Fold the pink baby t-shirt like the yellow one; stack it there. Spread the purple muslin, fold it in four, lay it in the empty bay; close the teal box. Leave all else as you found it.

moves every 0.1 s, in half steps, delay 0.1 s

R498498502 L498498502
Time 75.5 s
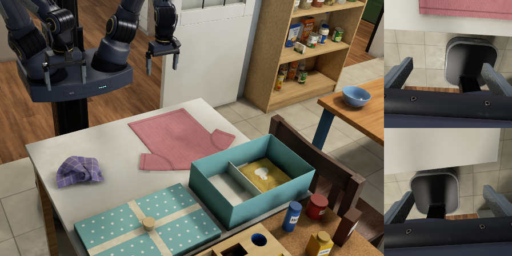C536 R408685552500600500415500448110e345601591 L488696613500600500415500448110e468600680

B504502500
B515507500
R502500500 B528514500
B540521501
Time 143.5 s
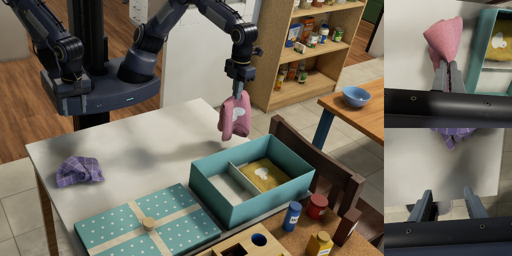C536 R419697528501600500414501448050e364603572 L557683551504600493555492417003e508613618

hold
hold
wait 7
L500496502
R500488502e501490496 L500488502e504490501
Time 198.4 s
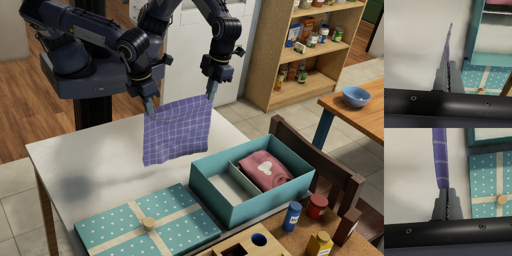C536 R484669496522597512552499415001e402607526 L530669524490599494553501415002e504593597

hold
hold
hold
hold
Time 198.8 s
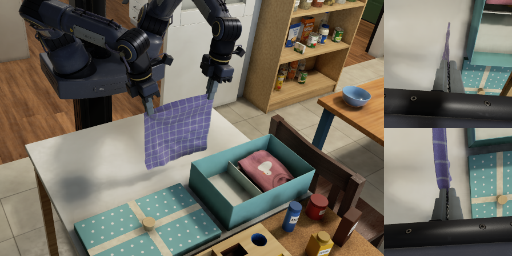C536 R484669496522597512552499415001e402607526 L530669524490599494553501415002e504593597

hold
hold
hold
hold
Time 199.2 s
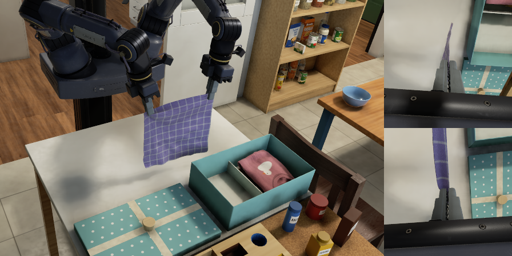C536 R484669496522597512552499415001e402607526 L530669524490599494553501415002e504593597

hold
hold
hold
hold
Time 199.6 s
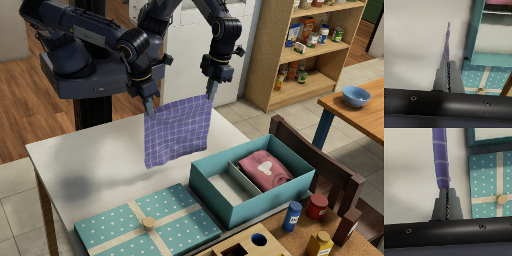C536 R484669496522597512552499415001e402607526 L530669524490599494553501415002e504593597

hold
hold
hold
hold
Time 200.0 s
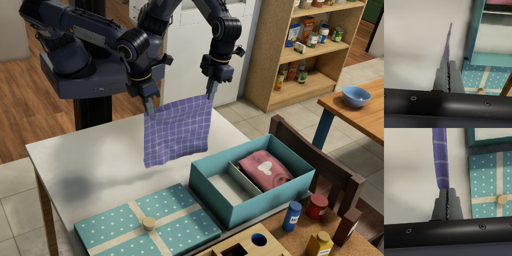C536 R484669496522597512552499415001e402607526 L530669524490599494553501415002e504593597

R505498489500500502500 L505498493498502500500
R511498478 L512498482
R517498474500498502500 L517500476
R515498476 L515500476
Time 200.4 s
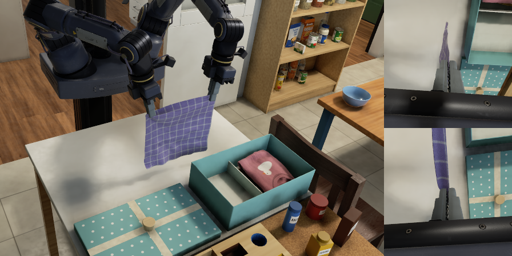C536 R487669492521597513553500415001e407610525 L532669520490599494552500415002e505596594

R513500478 L514502480
R512502480 L512502480
R512506482 L512504482
R510508487498502502500 L510508485
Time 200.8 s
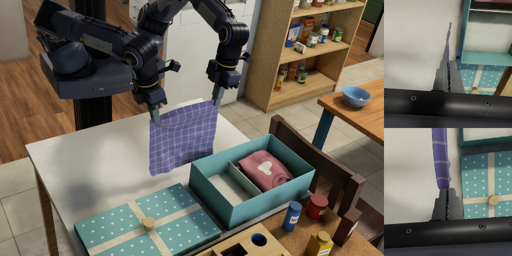C536 R490670487521597513553500415001e413614524 L535669515490599494552500415002e507602589

R507512491 L507512489
R505514493 L503514494
R501516496 L502518498
R500518500 L500520502
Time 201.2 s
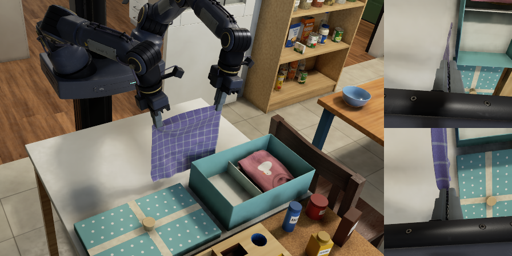C536 R491673485520597513552500415001e416617524 L536673513490599494552500415002e508605587

R497524506498500502500 L495522507
R493528511 L493526509
R490528515 L490528515
R488530520e479506491 L488530520
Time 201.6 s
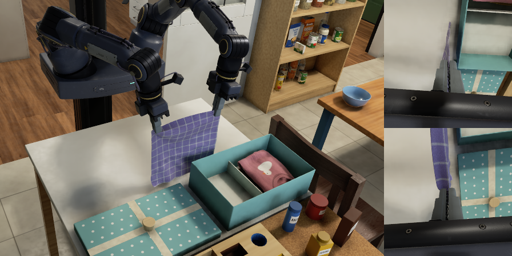C536 R490679487519598512552500415001e414617523 L535679515490599494552500415002e508604588

R485534524496500499500 L487534524496500499500
R481538527492498497500 L483538528493500495500
R480538531490498497500 L480536533491500493500
R476540535491500495500 L478540535491500495500
